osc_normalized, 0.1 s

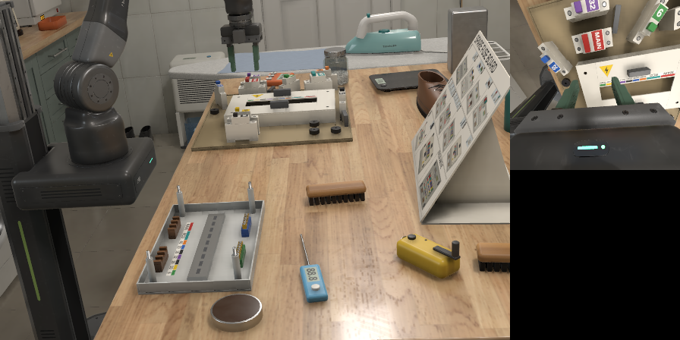R 406 352 994, 0 -1 -100, 100 -10 0, 57. Base. Camera 652 -1546 1460, -12 92 -38, 99 9 -10

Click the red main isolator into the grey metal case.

[0.014, 0.120, -0.030, 0.009, -0.003, 0.053, -0.04, 0.000, 0.000, 0.000]
